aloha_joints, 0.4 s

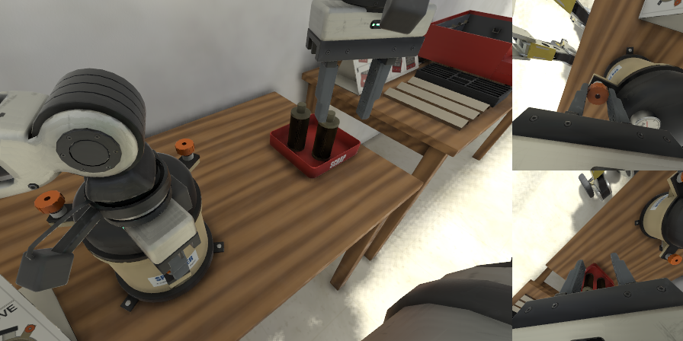R joints 142 70 -115 124 -62 101 74, 312 -281 332, 0 0 -100, 36 93 0, 48. L joints 88 13 -85 116 91 -95 -148, 300 -13 196, 0 0 -100, 94 33 0, 34. Torso joints 372. Base. Camera 112 -40 508, 62 -34 -71, -48 -88 0
[1.544, 0.233, -1.481, 2.029, 1.583, -1.655, -2.579, 0.31, 2.478, 1.218, -1.999, 2.163, -1.080, 1.769, 1.300, 0.44, 0.372, 0.000, 0.000, 0.000]

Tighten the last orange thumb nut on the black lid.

[1.543, 0.237, -1.480, 2.034, 1.583, -1.656, -2.597, 0.44, 2.479, 1.217, -1.998, 2.163, -1.079, 1.769, 1.301, 0.44, 0.372, 0.000, 0.000, 0.000]
